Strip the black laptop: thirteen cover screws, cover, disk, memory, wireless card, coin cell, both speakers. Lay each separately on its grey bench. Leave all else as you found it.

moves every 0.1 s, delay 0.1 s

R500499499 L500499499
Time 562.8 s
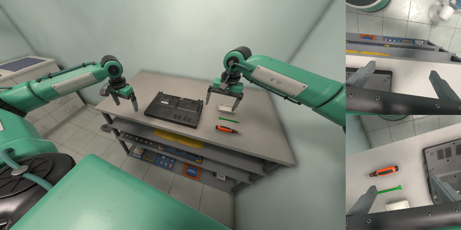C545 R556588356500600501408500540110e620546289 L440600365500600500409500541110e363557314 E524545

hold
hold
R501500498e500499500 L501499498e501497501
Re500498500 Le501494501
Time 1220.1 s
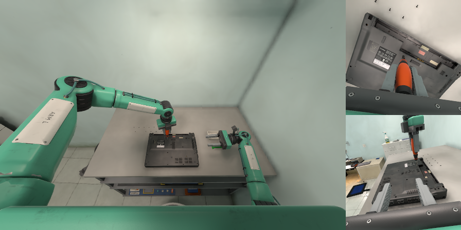C546 R555656349401512499499500600050e594647257 L491657362499600500600501510026e416555331 E500546

L499499499500560500500
L500498499500560500500e501502500
L499500499500555500500
L499503499500535499500
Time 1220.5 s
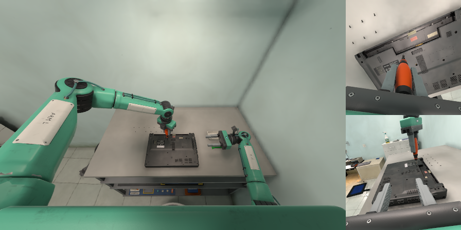C546 R555657349401512499499499600050e594647257 L491658362499600500572500430026e416557331 E500546

L499506499500509499500
L499504499500477500500e504502501
L499504499500452500500e504499501
L499504499500441500500e504500501
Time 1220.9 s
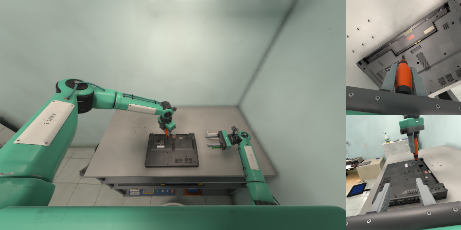C546 R555657349401512499499499600050e594647258 L491658363500600500586500449026e416556331 E500546

L499504499500439500500e504502501
L499504499500438500500e501503500
L499504499500438500500e501503500
L499504499500438500500e501502500
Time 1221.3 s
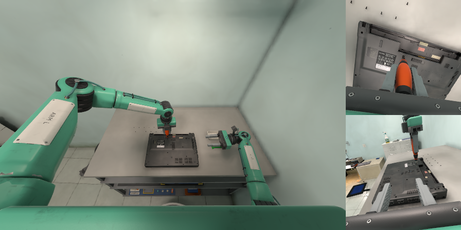C546 R555657349401512499499499600050e594647258 L491658363500600499594500535026e417556331 E500546

L499504499500439500500e504501501
L499504499501439500500
L499504498501438500500
L499504499500438500500e501502500
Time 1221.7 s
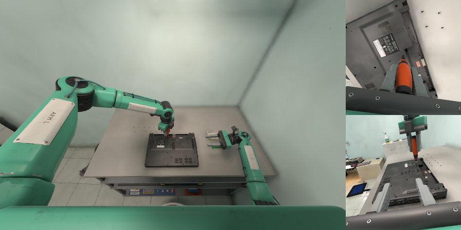C546 R555657349401512499499499600050e594647258 L491658363500600500531500595026e417556331 E500546

L499504499500439499500e503502501
L500504499500438500500e505500501
L500504499500438500500e504501501
L499504499500438500500e504501501
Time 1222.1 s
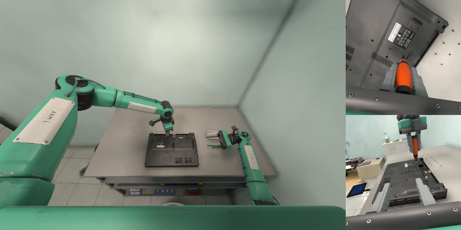C546 R555657349401512499499499600050e594647258 L491658363499600499446500584026e418554332 E500546

L499504499501438499500e500502500
L499504499501439499500e502502500
L499504499500438499500e502501500
L499504499500438500500e504501501
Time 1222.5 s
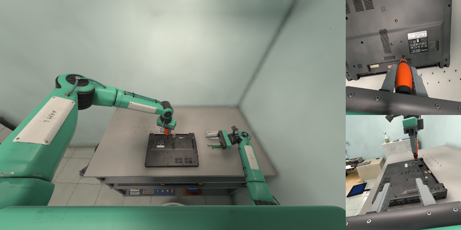C546 R555657349401512499499499600050e594647258 L491658363500600499400500510026e418553332 E500546

L499504499500439500500e505500501
L499504499501439500500e505499501
L499504499501439500500e504502501
L499504499500439500500e504502501
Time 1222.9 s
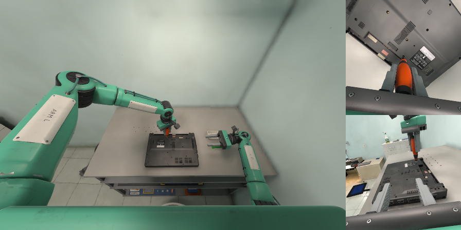C546 R555657349401512499499499600050e594647258 L491658363499600500430499428026e419551332 E500546

L499504499500439499500e504501501
L499504499501438500500e505500501
L499504498501443500500e509492501
L499502498500463500500e510490501
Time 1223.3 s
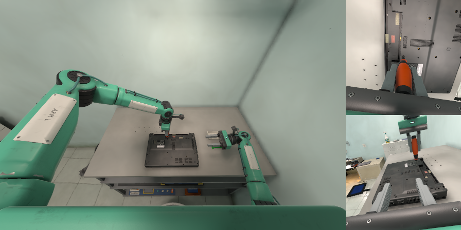C546 R555657349401512499499499600050e594647258 L491658363500600500510500401026e422549332 E500546

L499500499500486500500
hold
L499499499
L499495498
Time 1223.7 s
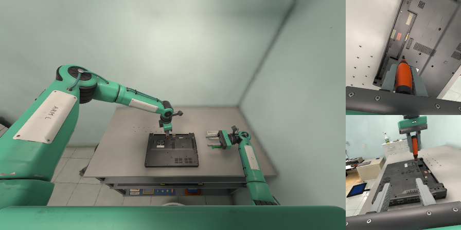C546 R555657349401512499499500600050e594647257 L491658362500600499522499402026e422547332 E500546

L499491498
L499489499
L499490499
L499491499
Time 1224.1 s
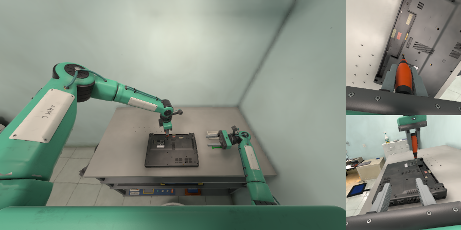C546 R555657349401512499499499600050e594647257 L491654362500600500522500402026e421544331 E500546

L499492499
hold
L499498499
hold
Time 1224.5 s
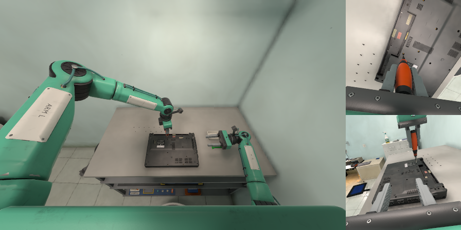C546 R555657349401512499499500600050e594647257 L491652362500600500522500403026e421543331 E500546

hold
L492499501502511500500e496498499
L483498503504524501500e491496498
L472498505507538503500e473507495
L465499506509549505500e460518492
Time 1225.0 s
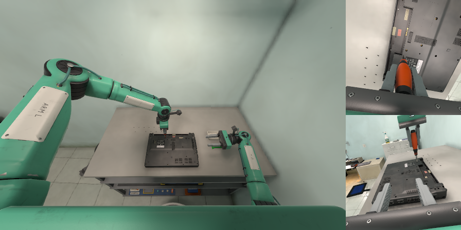C546 R554657349401512499499499600050e594647257 L484652364498600506489505401026e415543330 E500546

L460501508509553506500e458514489
L459501508509554508500e461509487
L460501508509554510500e461509485
L462500508509554513500e465510485
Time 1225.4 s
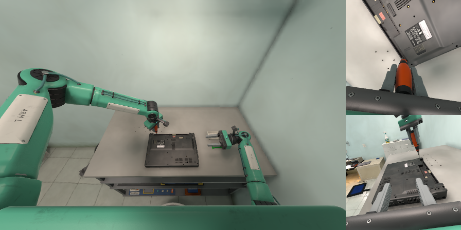C546 R555657349401512499499500600050e595647257 L468653367498598521420511441026e397548324 E500546

L462501508508553515500e467510484
L462502508508552516500e467512482
L461505508509551517500e467515480
L462510508509549517500e471514481
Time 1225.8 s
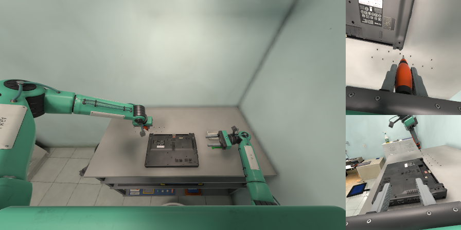C546 R555657349401512499499500600050e595647257 L451654371498594535401492515026e382552316 E500546

L465518509508545518500e477516483
L470524509507539518500e485520488
L477524506506530515500e490520491
L484516504505521510500e495512495
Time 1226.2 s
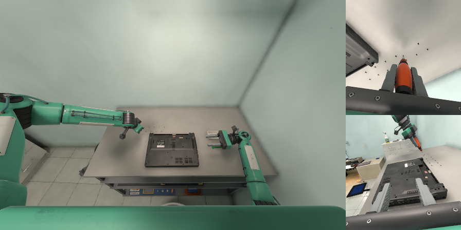C546 R555657349401512499499500600050e595647257 L438663375499589545430467563026e375560309 E500546

L492511500503511505500
L497506498
L500503497500500500500
L501502497
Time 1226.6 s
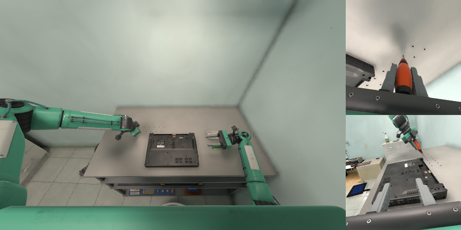C546 R555656349401512499499499600050e595647257 L436667375500588548438462569026e374562309 E500546

L501501497
L500501496
L500500496
L500499495
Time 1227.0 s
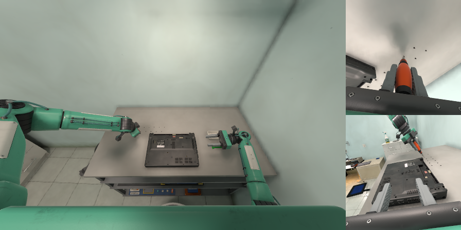C546 R555656349401512499499500600050e595647257 L436668374500588547438463569026e373562308 E500546

L500495494
L500489493
L501484494
L501480496
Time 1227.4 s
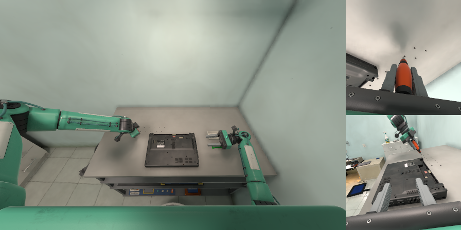C546 R555656349401512499499499600050e595647257 L436664372500588548438462569026e371560307 E500546

L500479498
L500481499
L501489499
hold
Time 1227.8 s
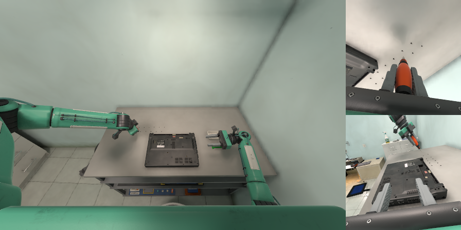C546 R555656349401512499499499600050e595647257 L436657372500588548438463569026e370557305 E500546

L500499499
hold
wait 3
L501499498
hold
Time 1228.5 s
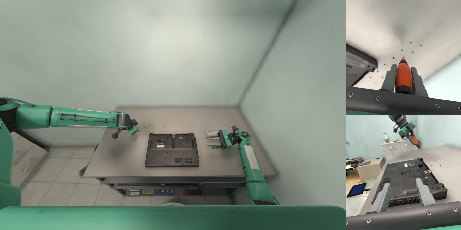C546 R555656349401512499499499600050e595647257 L436657372500588547438463569026e370557305 E500546

hold
hold
L501492499499499496500e499495499
L503485498497496491500e494490495
L508478495493492483500
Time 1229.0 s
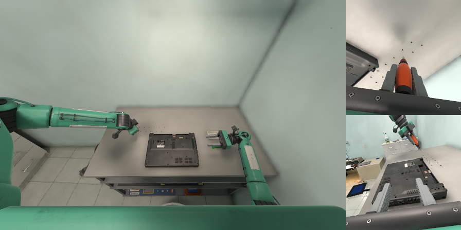C546 R555657349401512499499500600050e595647257 L437655371503589546436466569026e368555304 E500546

R499499499 L517475490490489476500
R495497499500500499500 L530480484487486472500
R488496499500500497500 L541488479484485471500
R476493499500500494500 L548495476481486471500e503511503
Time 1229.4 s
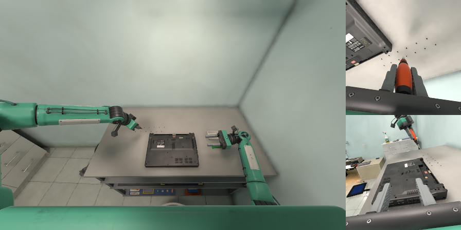C546 R553656349401513499499500600050e594647257 L446647367527590534418503557026e364555299 E500546

R464490499500500491500 L551498474479486472500
R455488499500500488500e488504502 L553498472477486473500
R452487498500500488500e487506505 L551499471476487475500
R452486498500500488500e486503508 L548498473476489477500
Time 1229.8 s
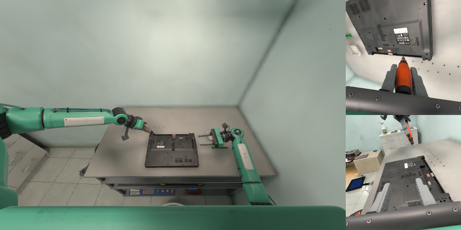C546 R537652349404528499499500600050e590649257 L468646356557581516420551531026e366563301 E500546

R452486499501500487500e485501512 L545498476476491480500
R452486499501500488500e484500516 L533498482482494486500
R452486499500500488500e483499519 L521499488489496491500
R455486499500500488500e482497521 L509498493495498495500
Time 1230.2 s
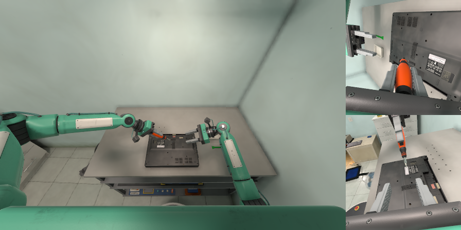C546 R516646349411545499499500600050e583649263 L484645348575566502434575502026e369573303 E500546

R459488498500500489500e482496521 L503499497
R470491498500500492500e485496516
R482494499500500495500
R492496499
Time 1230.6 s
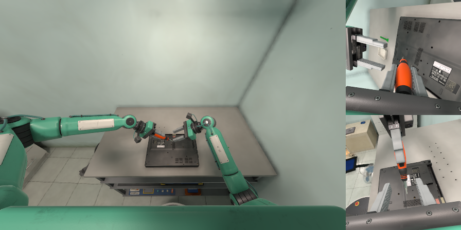C546 R500642348418558499499500600050e577647270 L486645347577564501436577499026e370574302 E500546

hold
hold
hold
hold
hold
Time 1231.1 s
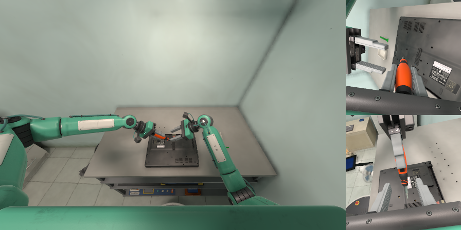C546 R499642348419558499499500600050e576647270 L486645347577564501436577499026e370574302 E500546

R502500499
hold
hold
R501499499
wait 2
R498501499
R495504499
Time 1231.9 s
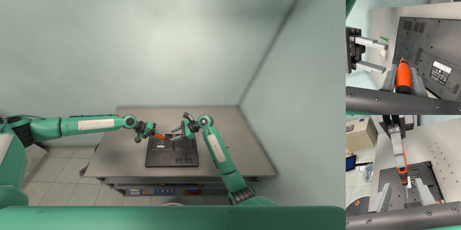C546 R499642348419558499499500600050e576647270 L486645347577564501436577499026e370574302 E500546

R489507499
R484510499
R482512499
R484511499501501500500
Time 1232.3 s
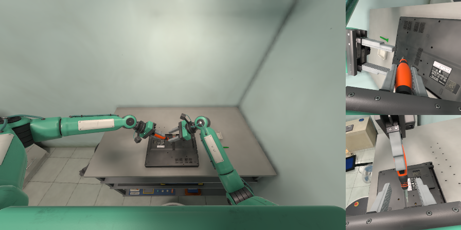C546 R493646348419558499498500600050e573648270 L486645347577564501436577499026e370574302 E500546

R489508498
R494504499
R498501499
hold
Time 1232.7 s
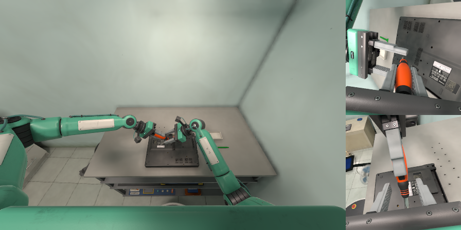C546 R489649348419558500499499600050e572648269 L486645347577564501436577499026e370574302 E500546

R501499499500500500460
R501499499500500500460
R500499499500500500460
R500499499500500500474
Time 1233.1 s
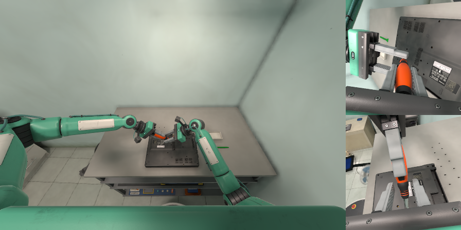C546 R489649348419558500499499600021e572648269 L486645347577564501436577499026e370574302 E500546

hold
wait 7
L501499499500500500522
hold
R501499499
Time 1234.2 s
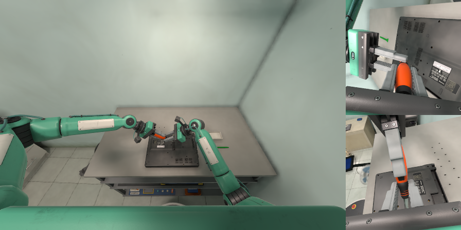C546 R489649348419559500499499600020e571648269 L486645347577564501436577499046e370574302 E500546

Re496501501
hold
hold
L498496498
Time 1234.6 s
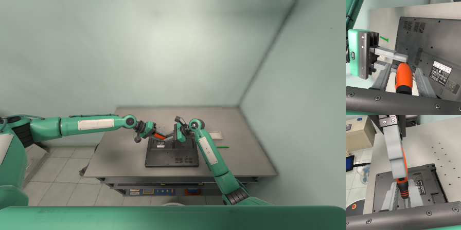C546 R489649348419559500499500600020e571648269 L486645347577564501436577499048e370574302 E500546

L493492498
R502499499 L485486499
R503499498 L477480499
R512501496500500498500 L474482502500500503497
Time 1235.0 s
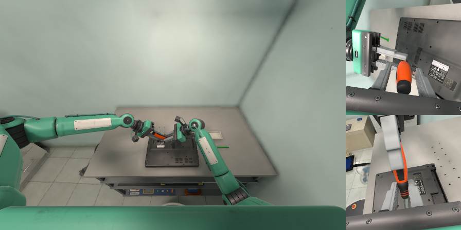C546 R489649348419559500499499600020e571648268 L481641347577564501436577499048e364571297 E500546

R525503494500500495500 L475492507500500508500e495482498
R539506493500500493500 L481507515500500514500
R551508491500500491500e532497493 L487522521500500520500
R556509489500500489500e534497491 L490532525500500524500
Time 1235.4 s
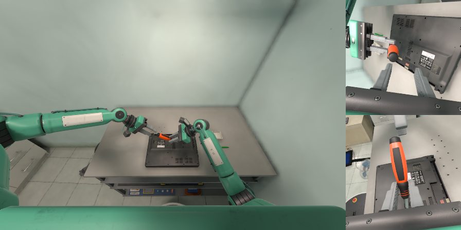C546 R502651346424565500500499600020e582648266 L471641352567575501425567499045e367564301 E500546

R556508489500500489500e536495491 L489534527500500525500
R556508488500499489500e537493491 L488534527500500525500
R556508488500499489500e536491489 L488534527500500526500
R556508489500500489500e535490488 L488532525500500525500
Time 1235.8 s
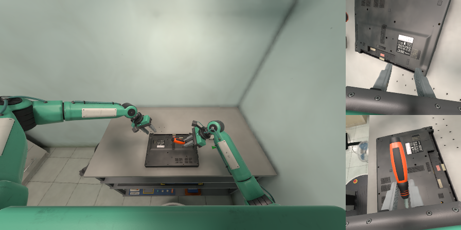C546 R526655342436577500499499600020e598645261 L465656363535594499406535499045e383559316 E500546

R556508489500500489500e534489488 L489529524501500524500
R557508488500500489500e535487487 L491525520501500520500
R556507488500500489500e533486486 L494516513500500513500
R555507489500500489500e532484486 L496509506500500508500
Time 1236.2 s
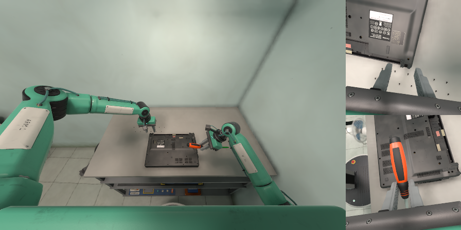C546 R550659337449586501499499600020e612640254 L460668373505600500400505499045e399560325 E500546

R555507489500500489500e531483486
R555507489500500489500e529483485
R555508488500500489500e528482485 L499499499
R550510489500500490500e524483486
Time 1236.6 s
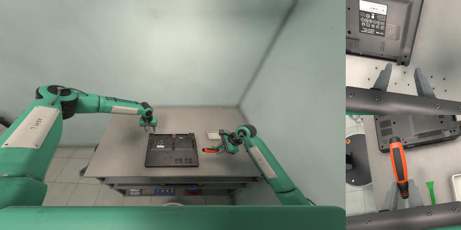C546 R574662333464593501499499600020e626632246 L460670374500600499400500499045e401560326 E500546

R544514491500500491500e518486487
R531521494500500493500e509493490
R515529496e500501494
R504532498e494505496
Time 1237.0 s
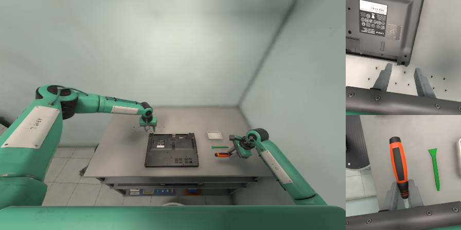C546 R590671331475597501499499600020e630629241 L460669374500600500400500499045e401560326 E500546

R500529499e492506498
R499522499
R499514499
R499506499
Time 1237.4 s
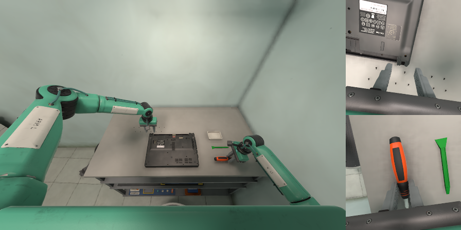C546 R591683330475597500499499600020e628631239 L460670374500600500400500499045e401561326 E500546

hold
R499500499500500499521
hold
R500499500500500500500
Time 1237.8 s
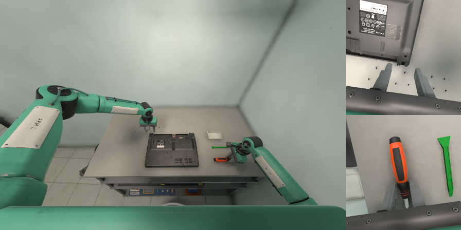C546 R591684330476597500499499600042e628631240 L460670374500600500400500499045e401561326 E500546

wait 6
R499499499
hold
hold
hold
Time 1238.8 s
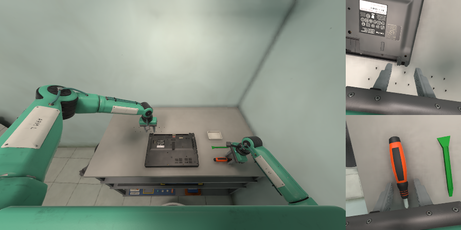C546 R591684330475597500499499600041e628631240 L460670374500600500400500499045e401561326 E500546

hold
R498498499
hold
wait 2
R501494499
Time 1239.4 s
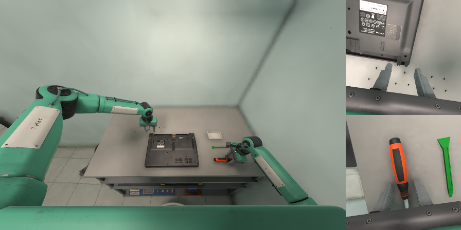C546 R591684330475597500499499600041e628631240 L460670374500600500400500499045e401561326 E500546

R502487499
R500480501501499500500
R495476504501496501500e502498510
R482482510502491501500e495503518
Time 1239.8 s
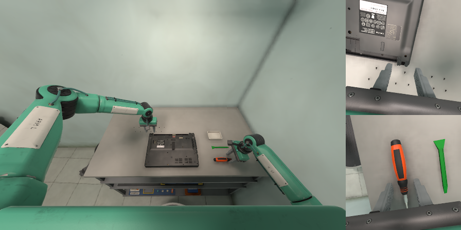C546 R590676331475597501496498600041e630629241 L460670374500600500400500499045e401561326 E500546

R468492516504486502500e488508525
R457500522505482503500e482510531
R452503524506480503460e478511534
R450500524507479503460e476509535
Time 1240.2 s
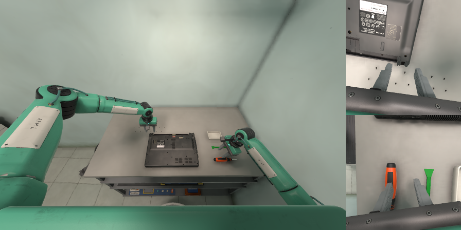C546 R574675340471596500472491595037e623633253 L460670374500600500400500499045e401560326 E500546

R450495524507478503462e476507536
R451490525507478503500e475504538
R452487525508479503500e475502538
R453485525508479503500e475500538
